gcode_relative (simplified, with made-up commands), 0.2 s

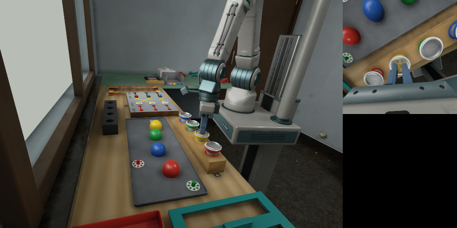R 312 234 97, 0 -1 -100, -27 -96 1, 11. Camera 525 828 408, -13 -91 -39, -99 11 8

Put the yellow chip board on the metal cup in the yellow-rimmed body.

G91 G1 X-0.1 Y0.0 Z-0.2 A0.0 B0.0 C0.0 S32.5
